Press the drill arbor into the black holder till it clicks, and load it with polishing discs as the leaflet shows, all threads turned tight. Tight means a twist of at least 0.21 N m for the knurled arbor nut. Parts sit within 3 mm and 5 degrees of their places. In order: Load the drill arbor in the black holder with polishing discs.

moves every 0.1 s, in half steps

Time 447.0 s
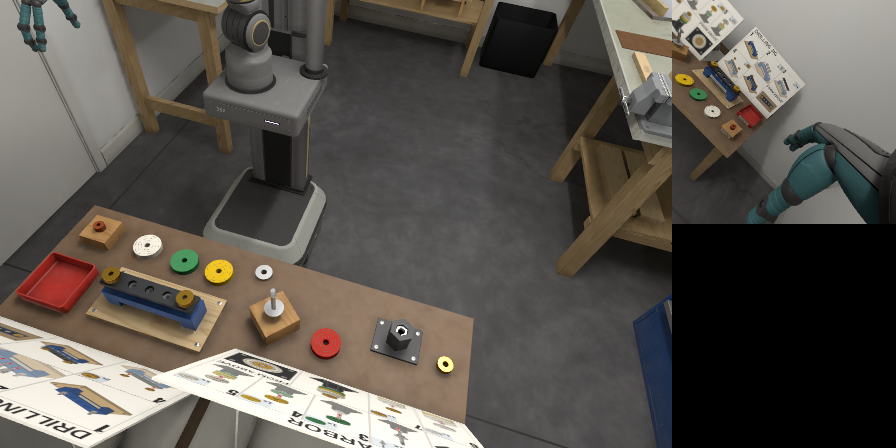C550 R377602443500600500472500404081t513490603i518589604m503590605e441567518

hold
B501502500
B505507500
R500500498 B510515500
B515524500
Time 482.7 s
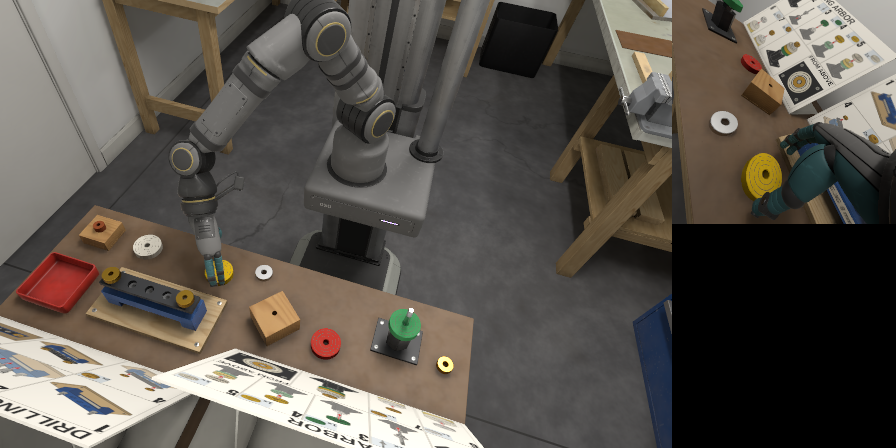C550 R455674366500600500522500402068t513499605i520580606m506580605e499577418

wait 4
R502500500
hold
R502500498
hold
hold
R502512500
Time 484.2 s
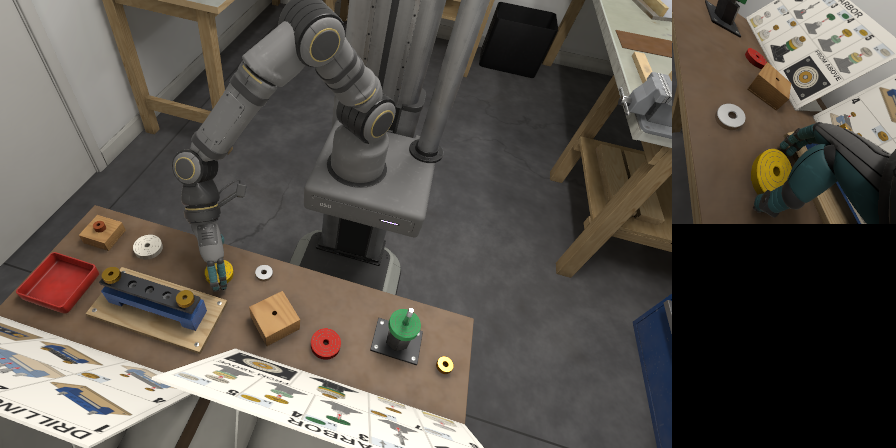C550 R456680366500600500522500402062t513503605i520578606m506577605e496579417

Rt500499500m500499500
Rt500503500i500499500m500497500
Rt500505500i500496500m500495500
Rm500495500
Rt500505500i500496500m500495500
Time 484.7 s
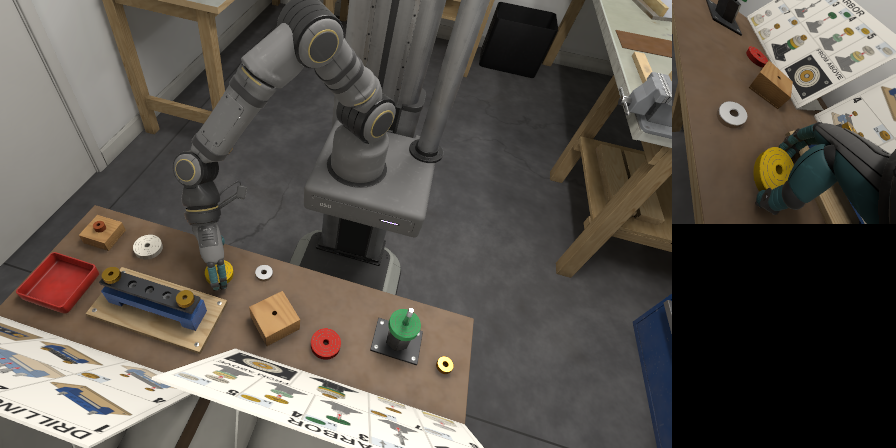C550 R456681366500600500522500402054t513506605i520574606m505572605e496579416

Rt500501500i500496500m500498500
Rt500499500i500496500m500501500
Ri500496500
Ri500496500
Rt500504500i500499500m500498500
Rt500509500i500499500m500496500
Rt500511500i500498500m500495500
Ri500496500
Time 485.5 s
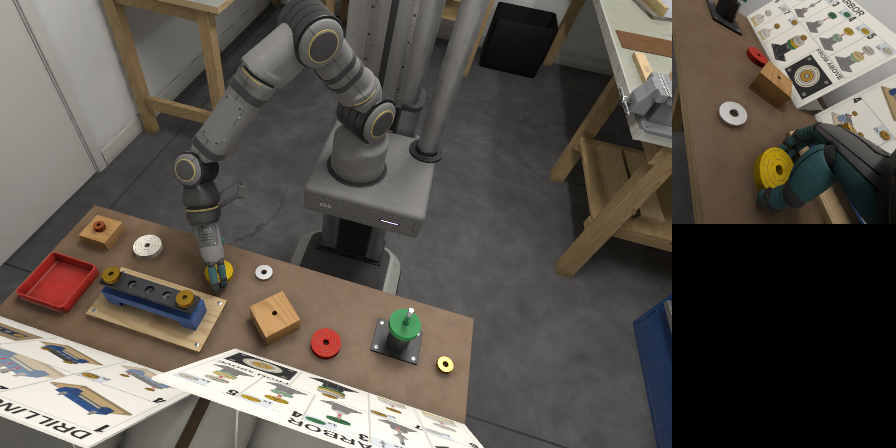C550 R456681366500600500522500402049t513508605i520570606m505571605e496579416

Rm500495499
Ri500495499
hold
hold
R505486495
R513472490500498500500
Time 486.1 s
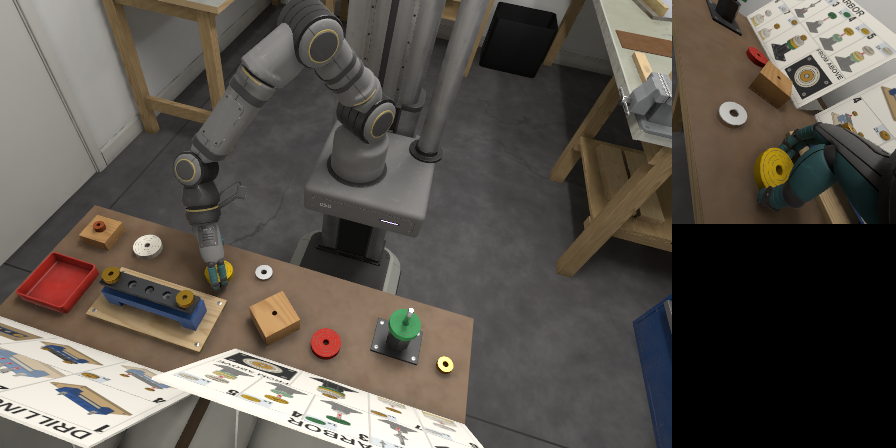C550 R456680366500600500522500402048t513508605i520568605m506569605e496579417

R533454474500494500500
R558444457500492500500
R580440441500488500500
R594442435500488500500
R605448434500486498500
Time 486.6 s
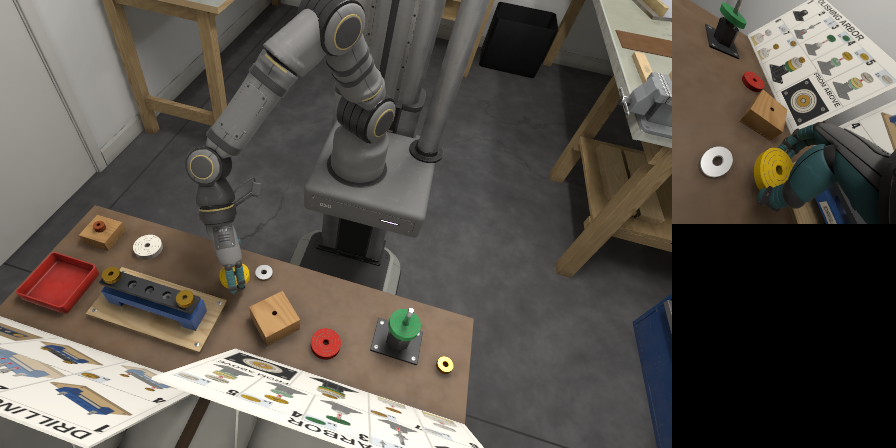C550 R468670357500600500528500404048t513508605i520568605m506569605e505574419

R609452434500486498500t502508499i499497500
R614454439500484498500
R614454441500486500500
R617454448500486500500
R619454452500486500500
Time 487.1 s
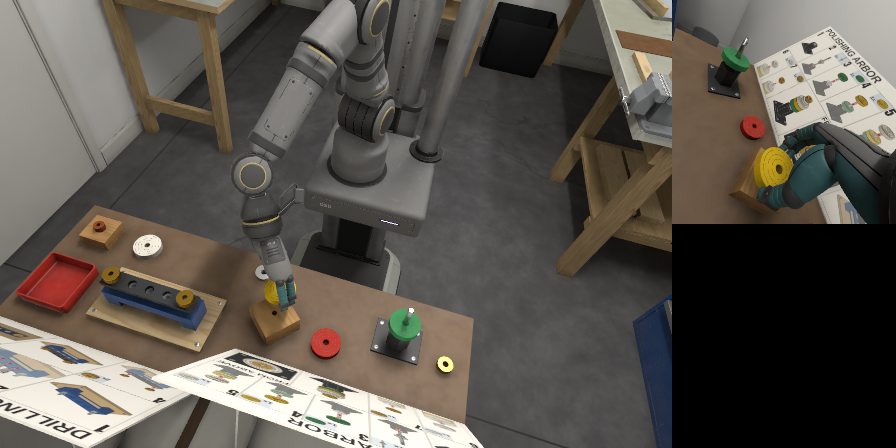C550 R491660344500600500537500407047t514509604i520569605m506569605e515570421

R620456456500486500500t499507500
R622456460500484498500
R623454464500484498500
R624454471500486498500
R626456475498486500500
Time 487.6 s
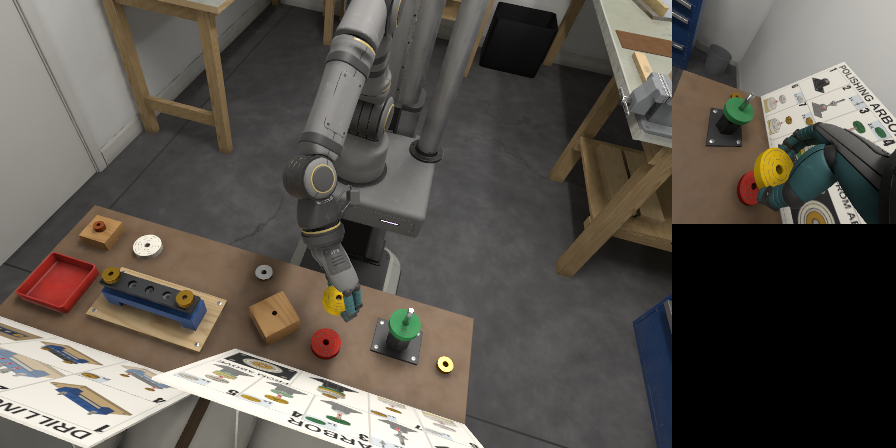C550 R517651336500600501547501412048t513509605i520569605m506569605e522568424

R627462479498486500500
R623470483500486500500
R614482488500488498500
R586498492500490498500
R553512496
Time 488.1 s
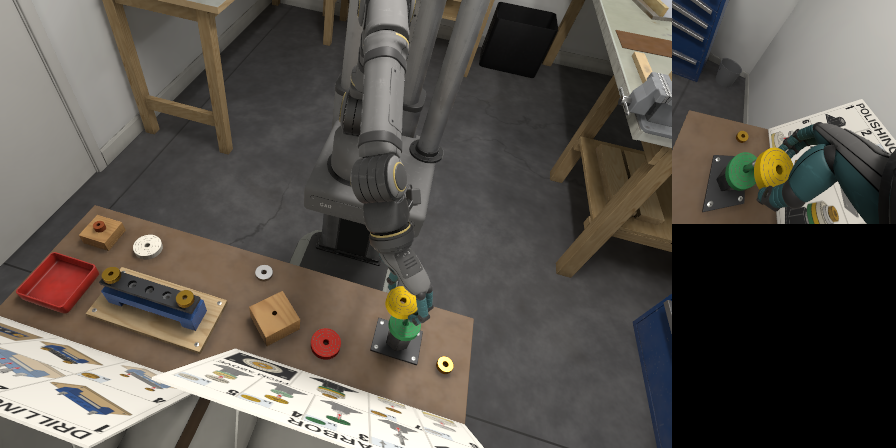C550 R542645333500600500555500416048t513509605i520569605m506569605e526568425

R525514497
R510512499
hold
hold
hold
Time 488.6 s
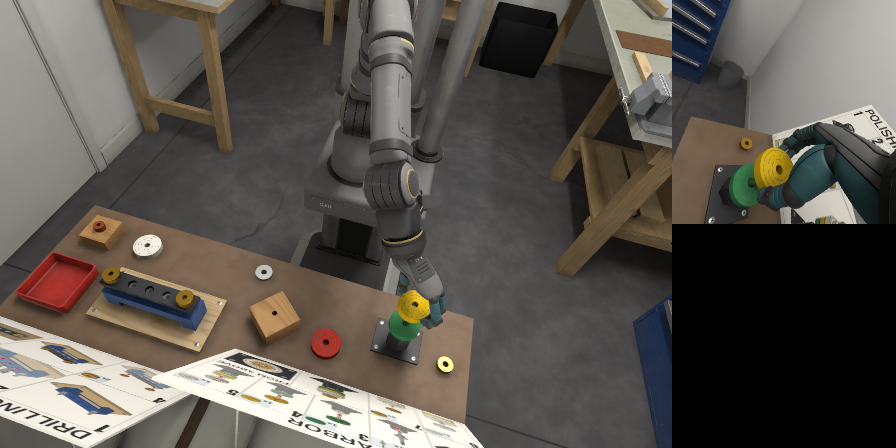C550 R545647333500600500556500417048t513509605i520569605m506569605e526568424

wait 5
R496506502
R496514503
R496526503
R498536502
R498548500
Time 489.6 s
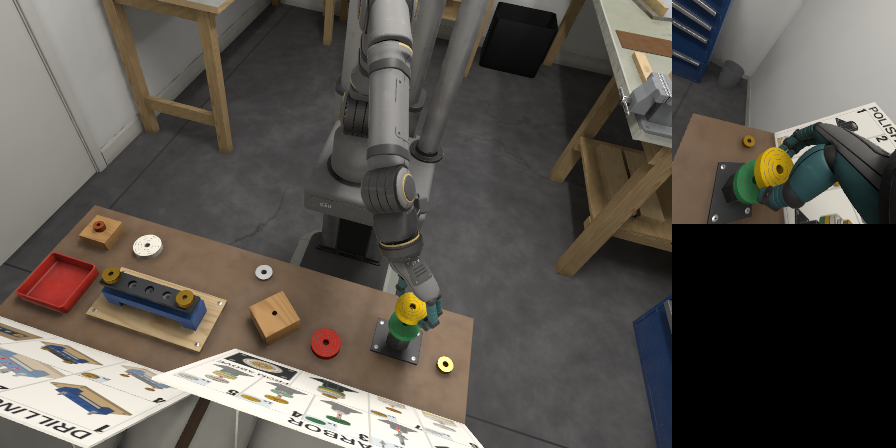C550 R545651333500600500556500417047t513509605i520569605m506569605e526568423

R498558500
R498552500
R498540500t500505500i500497500m500497500
R498524500t500502500i500499500m500499500
Rt500499500i500501500m500501500
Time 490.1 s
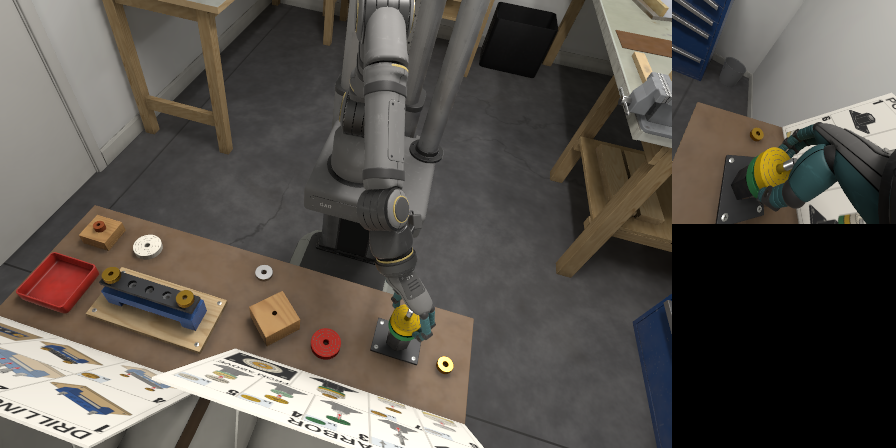C550 R545661333500600500556500417048t513509605i520569605m506570605e524570418

Rt500499500i500501500m500501500
Rt500498500i500502500m500502500
Rt500497500i500502500m500502500
Rt500494500i500506500m500506500
Rt500494500i500507500m500506500
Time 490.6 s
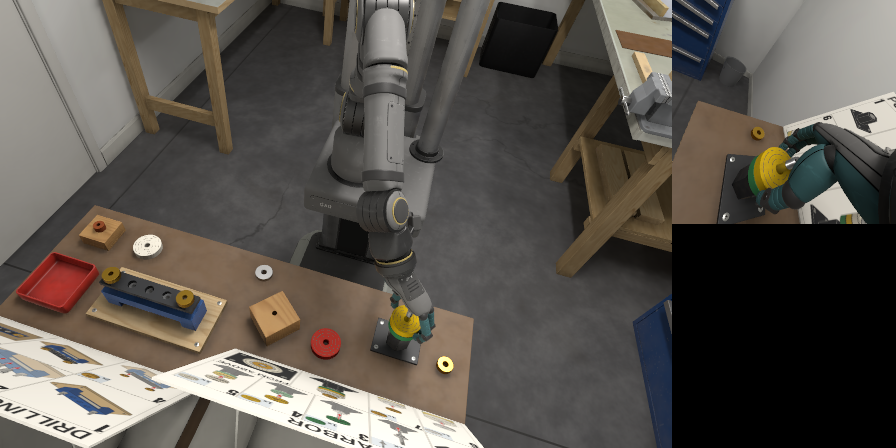C550 R545661333500600500556500417056t513505605i520573605m506574605e524570417

Ri500505500
hold
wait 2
R494484501
R486468500500502500500
R456454501500508500500
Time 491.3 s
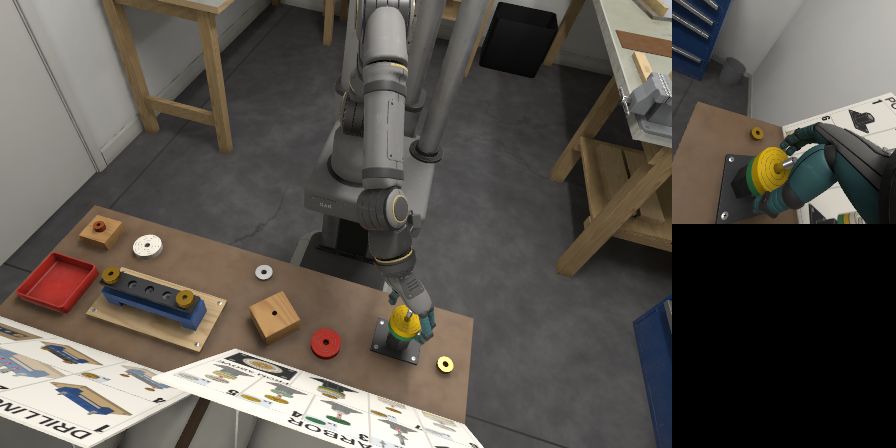C550 R544659333500600500556500417065t513501605i520578605m506578605e525570419

R426452499500516500500t500498500i500502500m500502500
R391462501500524500500
R373474505500528500500
R362488508500530500500
R362498512500530500500
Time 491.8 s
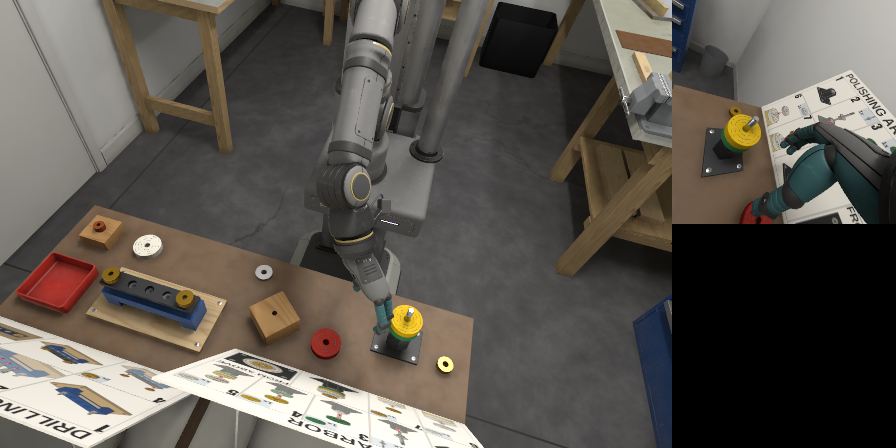C550 R523652334501600500542500409068t513499605i520580605m506580605e523568424

R361504516502532500500
R363506520502532502500
R362506524500534502500
R362506528500532502500
R363506534500534500500
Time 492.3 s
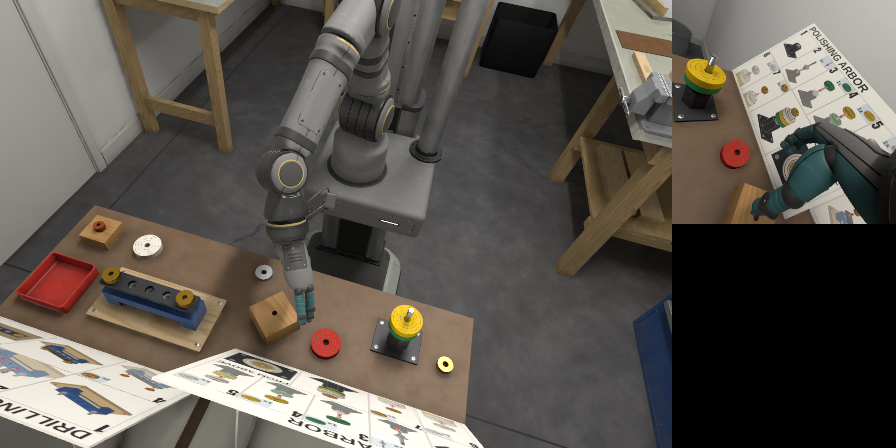C550 R495653338500600500520500402068t513499605i520580605m506580605e518569423

R365506536500534500500
R366506540500534500500
R368506545500534502500
R369506551500534500500
R373506555500534500500
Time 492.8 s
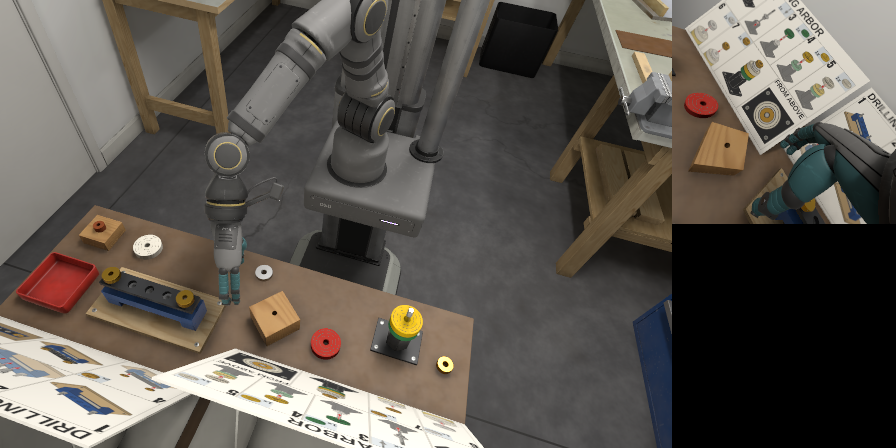C550 R467654346500600500496500400068t513499605i520580605m506580605e513570422

R374506559500534500500e471510488
R376506564502534502500
R379506568502534502500
R381508572502534502500
R384508577500534500500
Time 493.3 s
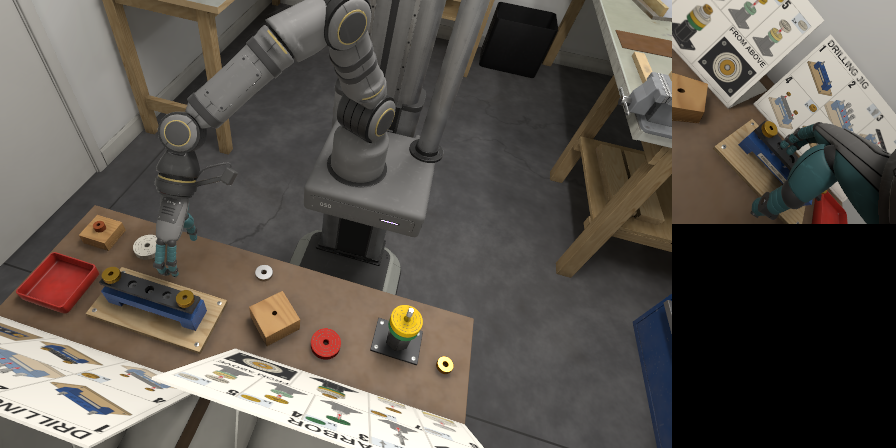C550 R441656360500600500471500404068t513499605i520580605m506580605e506573420

R388512579500534500500
R393526582500534500500
R402544579500532502500
R421568567500526502500
R441584551500518502500
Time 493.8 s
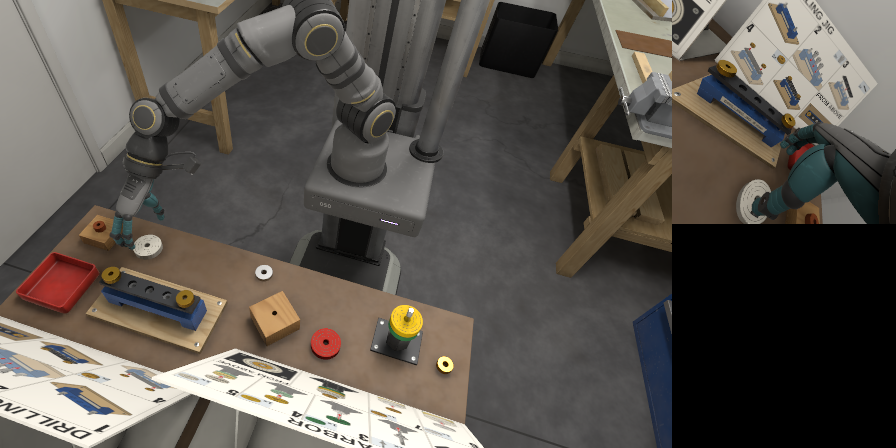C550 R420662376501600500450500413068t513499605i520580605m506580605e496578420

R466578530
R484562514500506500500
R495536505
R500520500
hold
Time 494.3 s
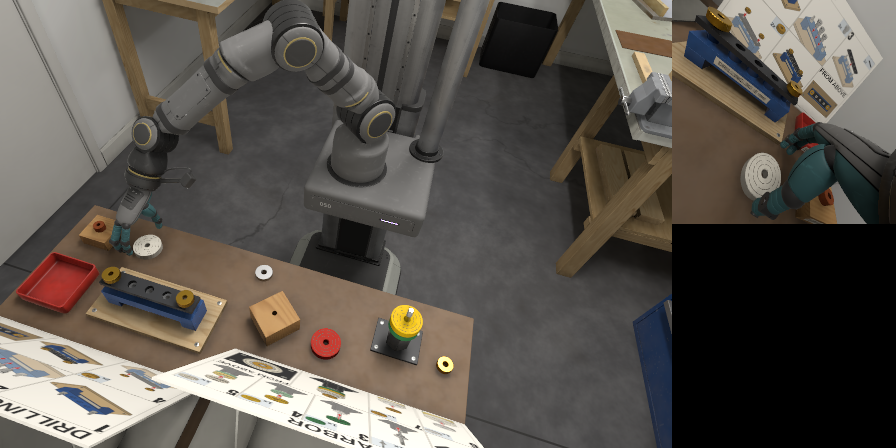C550 R415674380501600500446500416068t513499605i520580605m506580605e489583419

hold
hold
R500500500
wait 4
R502500498
hold
hold
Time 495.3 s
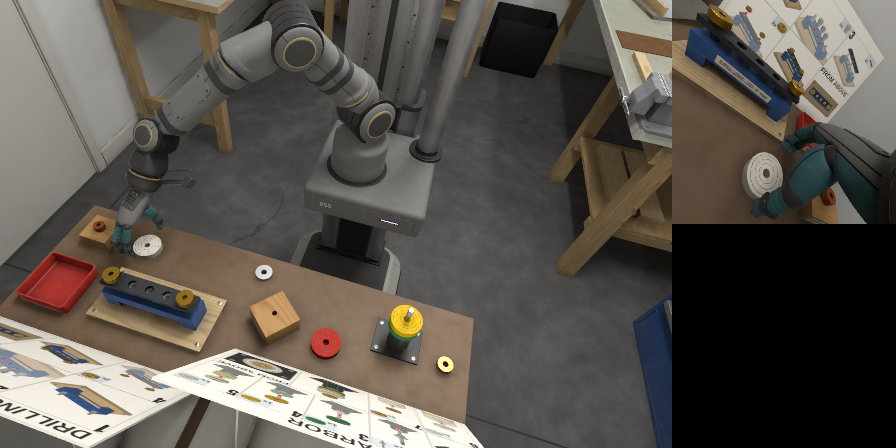C550 R415675380500600500446500416068t513499605i520580605m506580605e489583419

hold
hold
R502512498
R502524498t500502500i500497500m500497500
R502534498i500498500m500498500
R500532498t500506500i500496500m500496500
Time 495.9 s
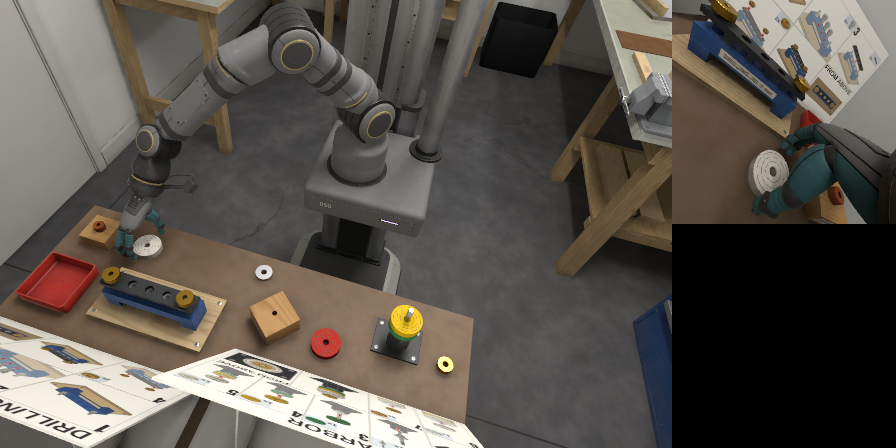C550 R416679380501600500446500416065t513500605i520578605m506578605e488584419

R500522498t499500500i500499500m500499500
Rt500503500i500497500m500497500
Rt500499500i500501500m500501500
R500500500t500501500i500497500m500497500
Rt500504500i500495500m500495500
Rt500504500
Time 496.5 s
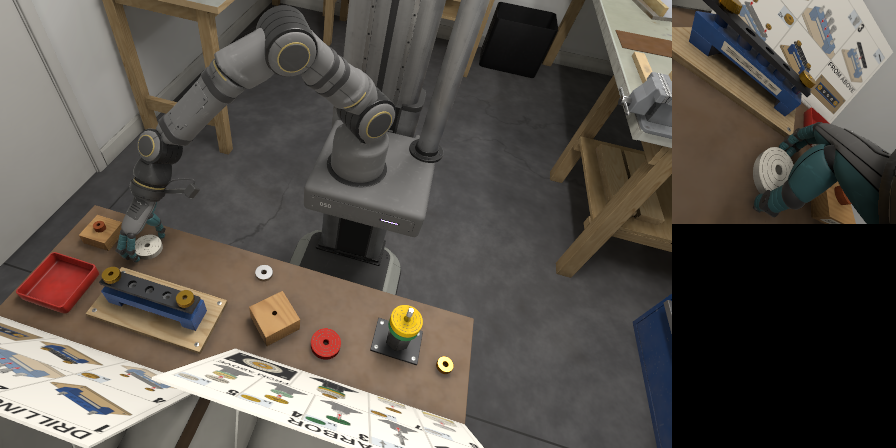C550 R416681380500600500446500416058t513503605i520573605m506574605e486585419

Rt500504500i500495500m500495500
Rt500504500i500495500m500495500
Rt500499500i500495500m499500500
Rt500502500i500499500m500499500
Rt500508500i500499500m500498500
Rt500510500i500498500m500496500
Ri500496500
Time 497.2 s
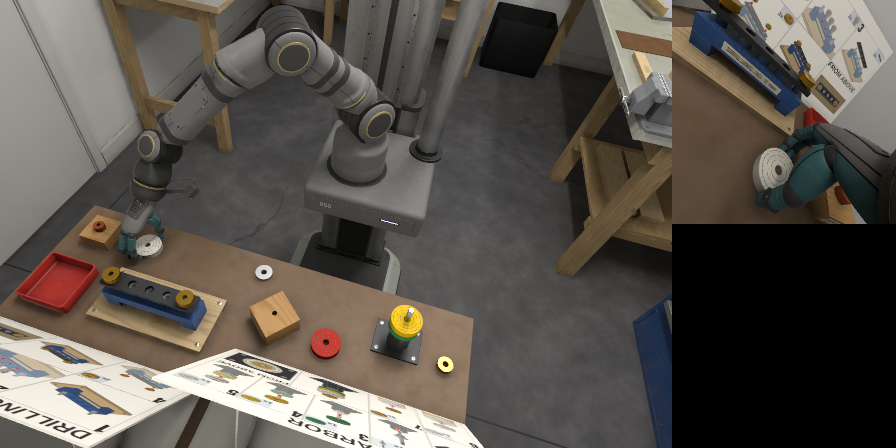C550 R416681380500600500446500416050t513507605i520569605m505570606e486585419

Ri500495500m500495499
hold
hold
R500484498t501508499
R502464496
R509432491500496500500
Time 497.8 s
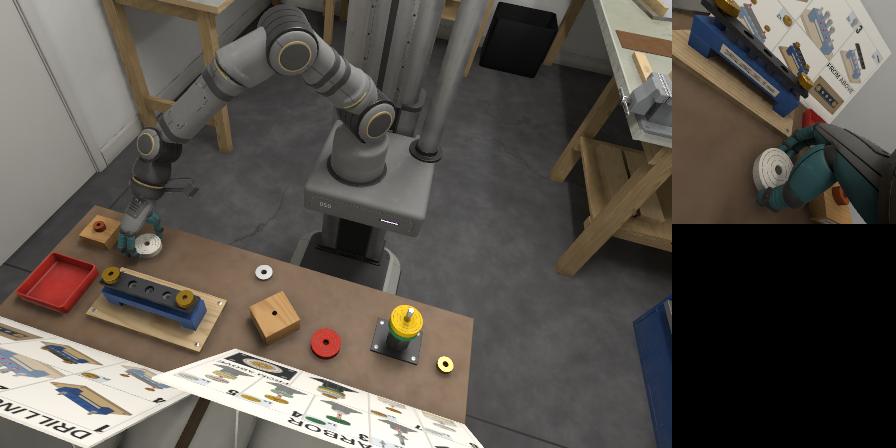C550 R416679379500600500446500416048t513508604i520568605m505569605e487584419

R520410482500494500500
R538398466500486500500
R559402449500482500500
R581422433502474500500
R596444425502470500500
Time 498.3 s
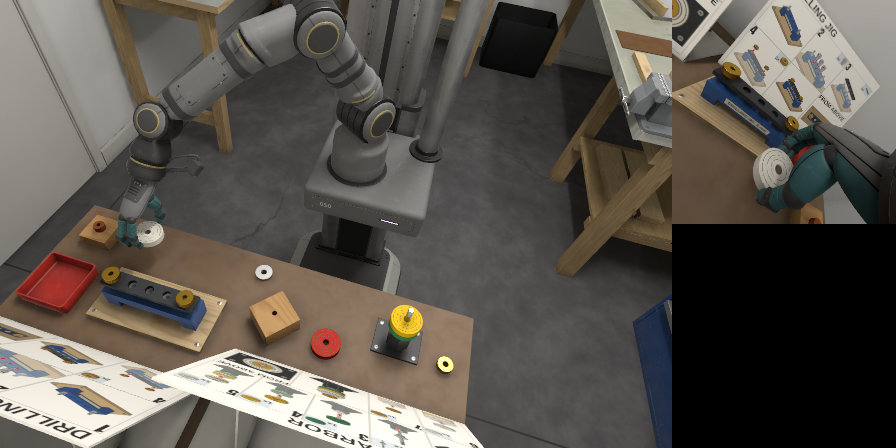C550 R424660372500600500454500411048t513508604i520568606m505569605e499576420

R606464422500468500500
R612476423500466498500
R616482425500466498500
R619486428500466498500
R623486432500466500500
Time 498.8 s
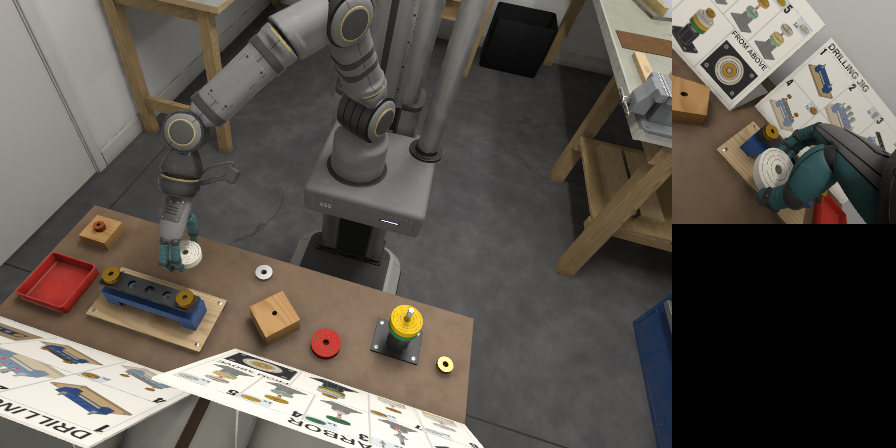C550 R448654356500600500477500403048t513508604i520568606m505569605e508571422

R624486438500466500500
R626486443500464500500
R627486445500466498500
R629486451500466498500
R631484453500466498500
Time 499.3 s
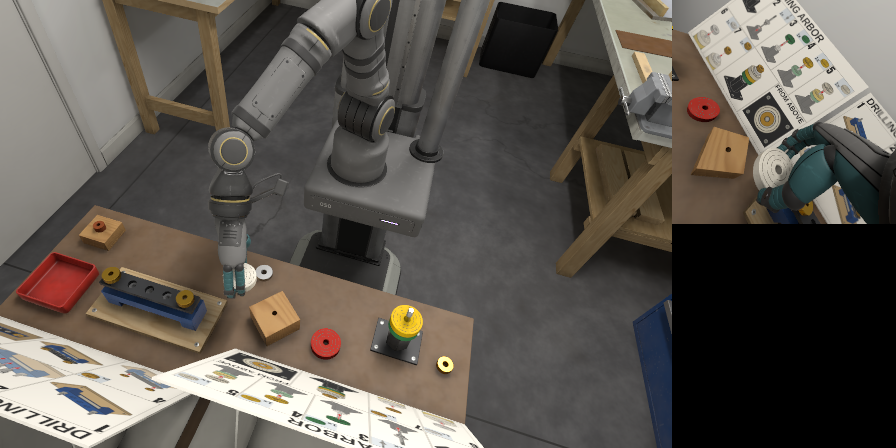C550 R474651344500600500501500400048t513508604i520568606m505569605e515569424

R632486459500466500500
R634486462500466500500
R635486468500466498500
R634486472500466498500
R636486476500468498500
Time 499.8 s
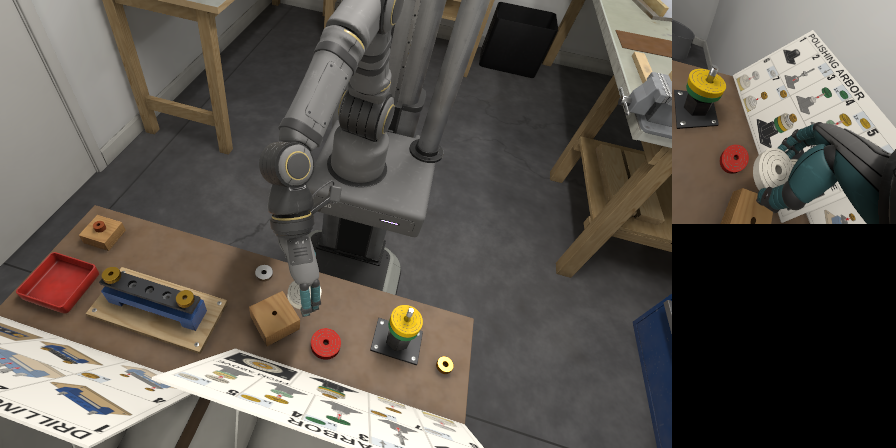C550 R502648336500600501526501403048t513508604i520568606m505569605e521568425

R636486478498468500500
R637486482498468500500
R637488486500468498500
R632492490500470498500
R622498494500474498500
